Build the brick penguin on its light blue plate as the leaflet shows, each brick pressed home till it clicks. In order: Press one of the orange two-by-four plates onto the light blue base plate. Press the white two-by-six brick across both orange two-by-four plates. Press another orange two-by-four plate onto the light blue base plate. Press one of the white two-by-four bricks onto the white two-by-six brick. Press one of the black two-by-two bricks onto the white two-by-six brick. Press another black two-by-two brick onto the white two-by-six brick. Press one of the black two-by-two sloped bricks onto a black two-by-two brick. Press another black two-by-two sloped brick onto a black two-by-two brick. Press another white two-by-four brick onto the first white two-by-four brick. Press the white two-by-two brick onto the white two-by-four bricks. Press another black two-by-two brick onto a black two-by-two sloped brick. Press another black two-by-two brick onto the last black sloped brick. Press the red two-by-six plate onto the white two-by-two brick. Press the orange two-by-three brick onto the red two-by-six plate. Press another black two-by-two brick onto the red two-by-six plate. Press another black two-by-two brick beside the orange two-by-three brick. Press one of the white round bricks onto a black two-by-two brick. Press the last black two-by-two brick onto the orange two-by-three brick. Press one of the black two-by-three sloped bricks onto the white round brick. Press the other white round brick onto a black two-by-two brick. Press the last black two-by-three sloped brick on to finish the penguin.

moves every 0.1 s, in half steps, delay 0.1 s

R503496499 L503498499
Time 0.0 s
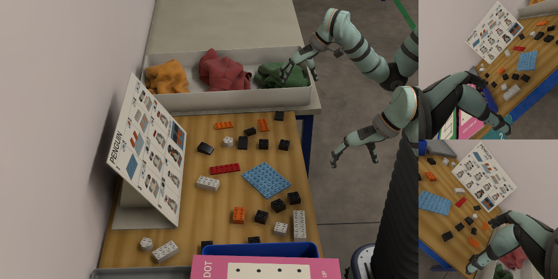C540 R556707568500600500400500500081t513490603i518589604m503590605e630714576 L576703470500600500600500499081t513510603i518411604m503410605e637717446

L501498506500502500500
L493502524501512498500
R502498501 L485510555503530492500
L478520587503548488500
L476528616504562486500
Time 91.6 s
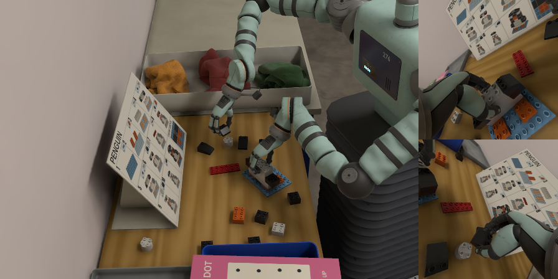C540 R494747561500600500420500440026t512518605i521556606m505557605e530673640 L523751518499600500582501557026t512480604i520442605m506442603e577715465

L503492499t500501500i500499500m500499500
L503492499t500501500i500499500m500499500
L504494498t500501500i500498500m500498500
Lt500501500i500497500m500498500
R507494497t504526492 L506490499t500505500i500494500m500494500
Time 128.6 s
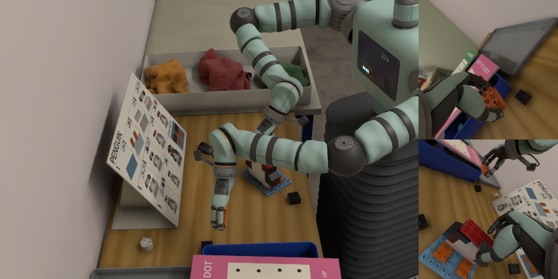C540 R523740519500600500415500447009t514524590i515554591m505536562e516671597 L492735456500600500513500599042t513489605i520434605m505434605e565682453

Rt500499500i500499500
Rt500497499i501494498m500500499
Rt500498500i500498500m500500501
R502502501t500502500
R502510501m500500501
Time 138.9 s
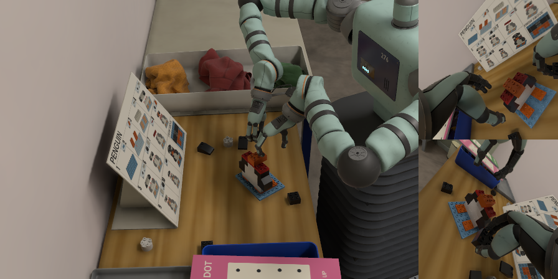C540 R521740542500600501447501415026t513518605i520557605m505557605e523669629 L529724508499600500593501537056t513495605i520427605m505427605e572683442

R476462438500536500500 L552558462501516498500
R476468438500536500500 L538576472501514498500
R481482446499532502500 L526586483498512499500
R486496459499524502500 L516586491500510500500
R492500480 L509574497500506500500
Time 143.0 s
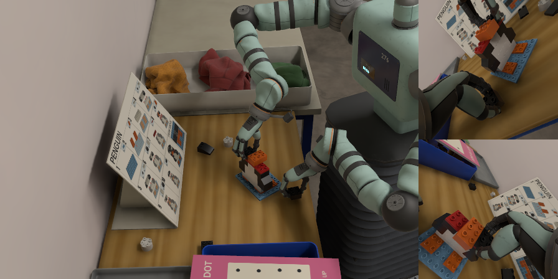C540 R513738521500600500417500445030t512516604i520559605m505559605e517672604 L545754496500600500598500521026t513481604i520443605m506443605e595705432

R502470504500496500500t500491500i500513500m500512500 L490406508500480500500e456466512
R498444511500490500500t501491500i500512500m500512500 L481408511500480500500e446460519
R487434537500482500500 L466416518498480499500e437452530
R476440568500474500500 L452432525498480499500e433450539
R469458590500472500500t500499500 L435460536500480500500
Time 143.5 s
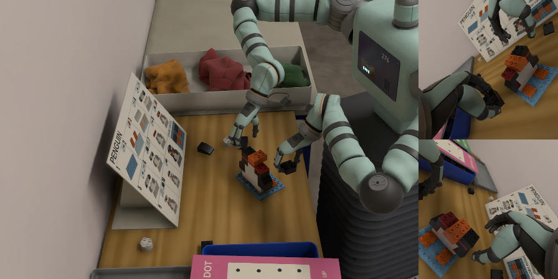C540 R511727527500600500423500436053t513506604i520572605m505572605e517665611 L538731499500600500592500539026t513481604i520443605m506443605e582694436

R467480600500474500500 L427488540500482500500
R465500599500478500500 L437508533500484500500
R467520593500480500500 L458520520500488500500
R473546580500482500500 L481516507499494502500
R478572565502486501500 L497506501501498503500
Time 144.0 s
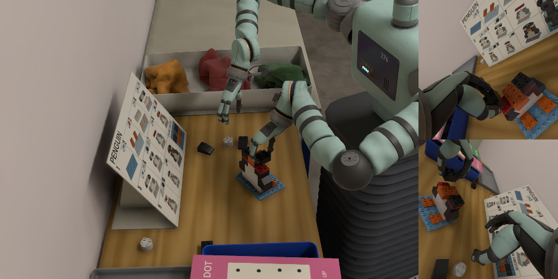C540 R501727554500600499439499421054t513506604i520572605m505572605e529659639 L522730507501600500585499552026t513481604i520443605m506443605e570690450

R484588545502488501500e504532508
R491594528500490500500
R498584513500492500500
R501566506
R503534502
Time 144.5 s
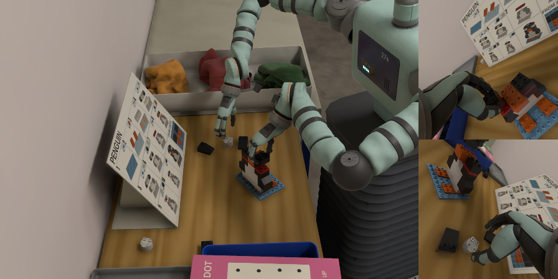C540 R498751563500600500447500415054t513506604i520572605m505572605e531669643 L522731508500600500585500552026t513481604i520443605m506443605e570691450

R503506499502500501500
R504496498
hold
hold
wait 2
R502496497 L504498498
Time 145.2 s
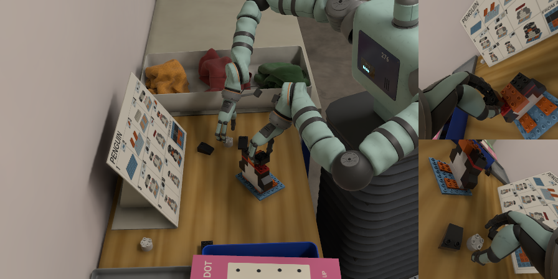C540 R498754563500600500447500415054t513506604i520572605m505572605e531672642 L522731508500600500585500552026t513481604i520443605m506443605e570691450

hold
hold
hold
R504518498t500505500i500495500m500495501 L503516499
R504538498 L500532500500498500500
R501534498t500505500 L500526500
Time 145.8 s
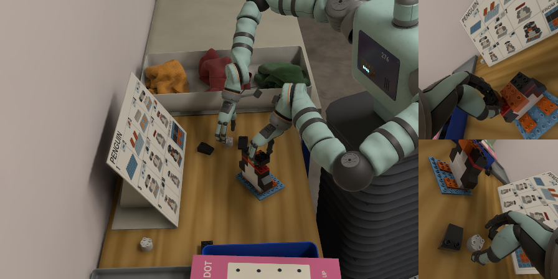C540 R498756563500600500447500415053t513506604i520572605m505572605e531673642 L522733507500600500585500552026t513481604i520443605m506443605e570693450

R503522499t500505500i500495500m501495500 L502514501
R503510499t500504500i500495500m501495500 L503506502
R503500499t500504500i500495500m500495500 L503506499
Rt500504500i500495500m500494500 L503514499i499513497m499513495
Rt500504500i500495500m500494500 L504518498
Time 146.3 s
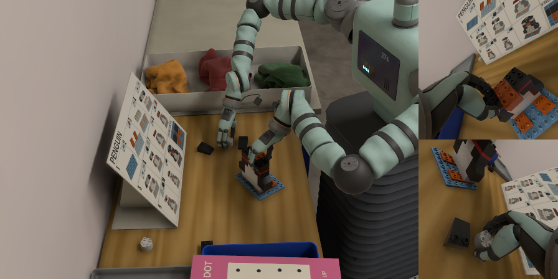C540 R498762563500600500447500415038t513513604i520564605m506563606e531678641 L522738508500600500585500553026t512481604i520443605m506443605e571696451

Rt500504500i500495500m500494500 L504514498
Rt500504500i500495500m500494500
Rt500504500i500495500m500497500
Rt500499500i500495500m500500499
Rt500505499i500498499m500496498
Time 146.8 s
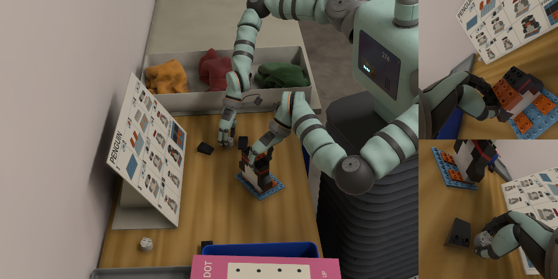C540 R498762563500600500447500415028t513517605i520557606m506557606e531678641 L522739508499600500585501553026t512481604i520443605m506443605e571696451

Rt501515497i499494498m499492497
Rt502524494i499491497m499489496
Rt501519495i499493498m500491497
R501484498500502500500i499492498 L503508499t501487497i499507498m500506498
R501460498500506500500m500490497 L503500499t500499500i500501500m500501500
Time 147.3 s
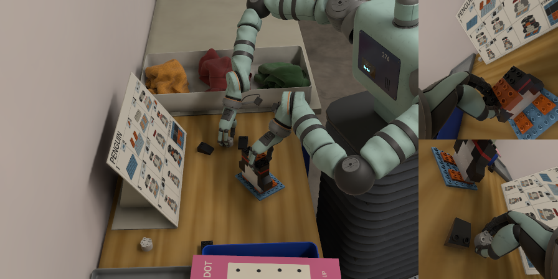C540 R498762563500600500447500415025t513518604i520556605m505556605e531678641 L521738508499600500585501553026t512482604i520443605m506443605e571696451

R501434496500512500500 L504496498t500501500i500499500m500499500
R506412492500518500500 Lt500501500i500498500m500498500
R509402487500520500500t501518495i499491497 Lt500501500i500497500m500498500
R513402480500520500500t501521494i499490497m499488496 Lt500502500i500497500m500497500
R518410466500520500500t502523493i498489497m499487495 L503482499t500508500i500491500m500492500
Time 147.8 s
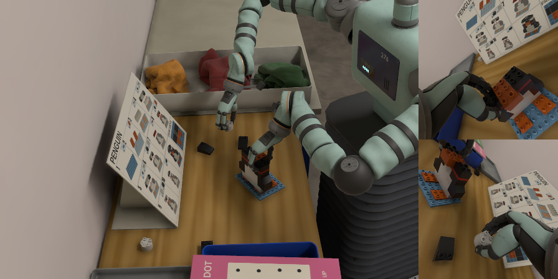C540 R498744561500600500437500423025t513518604i520556605m505556606e532669644 L521738508500600500585500553031t512484604i520441605m506441605e571696451

R522420450500518500500t502525493e477470466 L501458496500504500500t500511500i500487500m500487500
R527442434500516500500 L487442479500508500500t500509500
R536468421500514500500i499489496 L468442454500512500500
R540484411500514500500 L454450436500516500500t500501500
R542494408500512500500 L446468423500518500500
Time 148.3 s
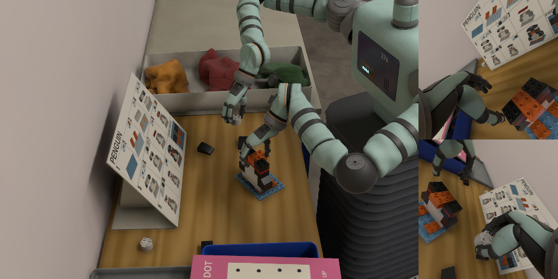C540 R505726546500600500425500434024t513519605i520556605m504556606e526663634 L518728503500600500588500548054t512494604i520428606m506428605e571690447

R542498408500510500500 L442482418500518500500
R541498410500510500500 L442488418501516503500
R540498411500508500500e481502391 L442496418501516503500
R542502412500506500500 L441502420499518502500
R537508423500506500500 L442512421499518502500
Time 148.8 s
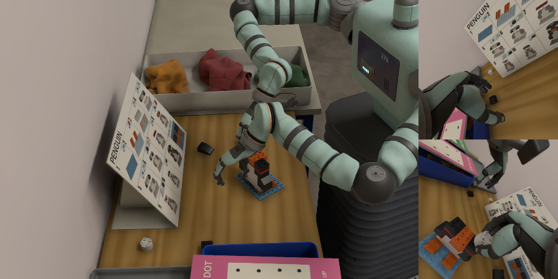C540 R517725518500600501418500443024t513519605i520555605m504556606e516666606 L499723478501600500595499531054t512494604i520427605m506428605e578688437

R527516441 L443526423499516502500
R518516466 L447540431499516502500
R508508488497500501500t501524492 L453558440501518503500
L463574454501518503500
L475586466499516502500
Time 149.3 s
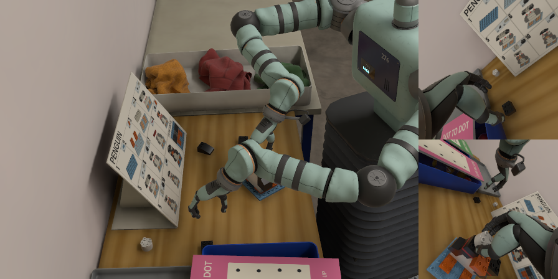C540 R522729507500600500417500445024t513519605i520555605m504556606e517669589 L484735458500600500599500515054t512494604i520427605m506428605e579691438

L486586481500514500500
L496574492500512500500
L501552498499508502500
L502520501499504502500
hold
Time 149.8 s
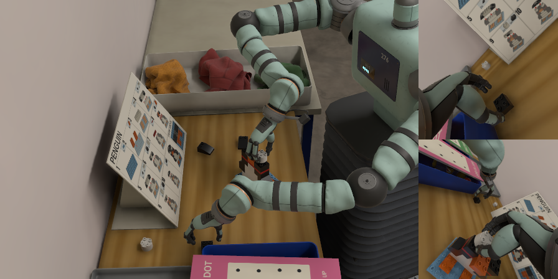C540 R522729507500600500417500445024t513519604i520555605m504556606e517670589 L481754454500600500600500504054t512494604i520427605m506428605e577698444

hold
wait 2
R501498503 L502496504
L504496505
R502496504
hold
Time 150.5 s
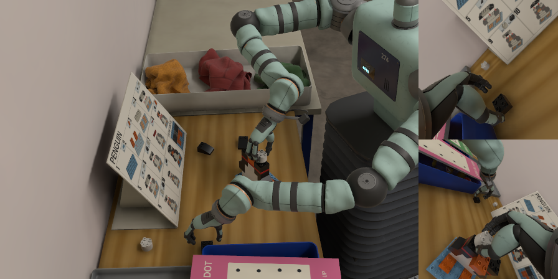C540 R522729507500600500417500445024t513519604i520555605m504556606e517670590 L481753455500600500600500503054t512494604i520427605m506428605e577699444

hold
R502498501
R501502503 L502508501t501494500i500505500m499505500
R501510503 L502528501
R501514503500498500500 L503536502m500505500
R502512501 L502528504t500495500i500505500m500505500
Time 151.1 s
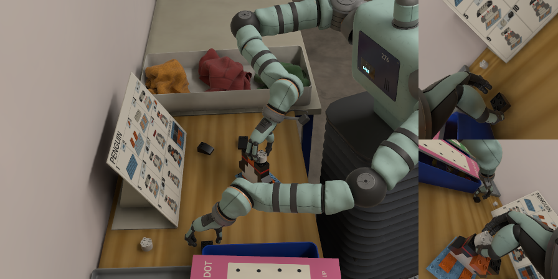C540 R522730508500600500417500445024t513519604i520555605m504556606e517671590 L481756454500600500600500503050t513492604i520429606m505430605e577700446

R502508501 L503514502t500496500i500505500m500505500
R502506501 L503504502t500496500i500505500m500505500
R503512502t500524493m501487495 Lt500496500i500506500m500504500
R503520502 Lt500496500i500506500m500504500
R502524501 Lt500496500i500506500m500504500
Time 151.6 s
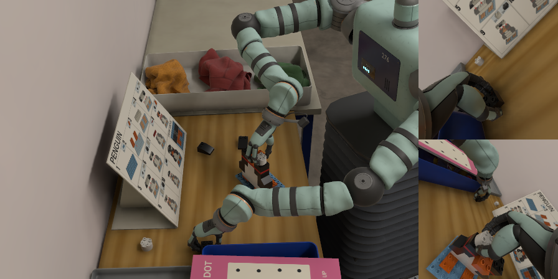C540 R521732508500600500417500444024t513519604i520555605m504556606e517672590 L481762455500600500600500503036t513485604i520436606m505437605e576702448

Rt503524493m499487495 Lt500496500i500506500m500504500
Lt500501500i500501500m500504500
Lt500496499i499503499m500501500
Lt501486497i499507498m500504498
Lt502476494i498511497m500508497
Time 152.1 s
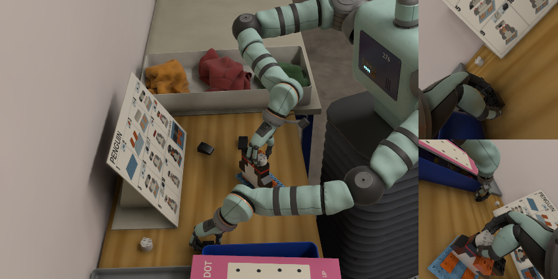C540 R522733507500600500417500444024t512519604i521555605m506556605e517673590 L482761455500600500600500503029t513484605i520442606m505442605e576702448

Lt502475492i499512496m500510496
Lt502475492i498514496m499511496
hold
L497498498
hold
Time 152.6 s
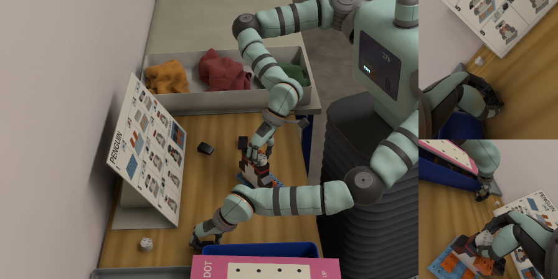C540 R522733507500600500417500444024t512519604i521555605m506556605e517673590 L482761455500600500600500503026t513481604i520442605m505442605e576702448

hold
hold
R501500503
R501486503
R501486503499496502500
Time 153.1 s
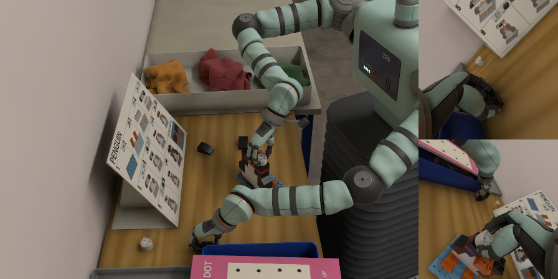C540 R522733508501600501417501444024t512519604i521555605m506556606e517672590 L481762454500600500600500503026t513481604i520442605m505442605e576702448

R503492502499492502500
R503500502
R503506502
R502518501
R502526501
